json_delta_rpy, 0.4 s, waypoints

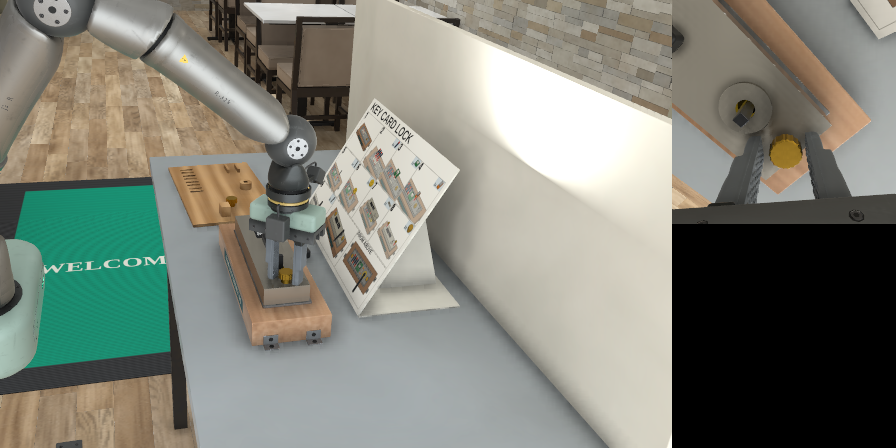R 529 -100 94, 0 -1 -100, 78 -63 0, 33. Base. Camera 284 -1063 656, 29 86 -43, 95 -29 6

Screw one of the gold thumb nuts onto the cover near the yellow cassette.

{"arm": {"position": {"x": -0.7, "y": 0.7, "z": -0.3}, "rotation": {"roll": 0.2, "pitch": 0.3, "yaw": 52.0}}, "base": {"forward": 0.0, "left": -0.1, "turn_left": 0.0}}
